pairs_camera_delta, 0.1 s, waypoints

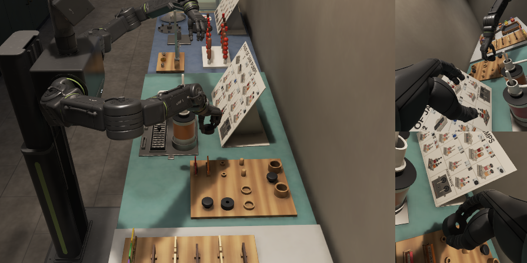R 39 -15 1368, 3 82 58, 71 -42 56, 36, tips 13 13 105, 20 62 105, 5 61 105, -8 36 47, -18 35 43. L -8 -379 1592, 1 98 22, -51 -19 84, 54, tips 13 -6 105, 20 -73 105, 6 -73 105, -8 -34 55, -18 -33 50. Base. Camera 957, -1 -81 -58

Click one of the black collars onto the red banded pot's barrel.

R: position x=-35 y=-100 z=+41 rotation rx=-0.1 ry=-4.9 rz=-3.7 grip=-14 thumb thumb_x=+1 thumb_y=+16 thumb_z=-2 index index_x=-1 index_y=-7 index_z=-1 middle middle_x=+0 middle_y=-8 middle_z=-2 ring ring_x=+0 ring_y=+0 ring_z=+0 little little_x=+0 little_y=+0 little_z=+0 | L: position x=+0 y=+0 z=+1 grip=+1 thumb thumb_x=+0 thumb_y=+1 thumb_z=+0 index index_x=+0 index_y=+0 index_z=+0 middle middle_x=+0 middle_y=+0 middle_z=+0 ring ring_x=+0 ring_y=+0 ring_z=+0 little little_x=+0 little_y=+0 little_z=+0 | base forward=+0 left=+1 turn_left=+0.0
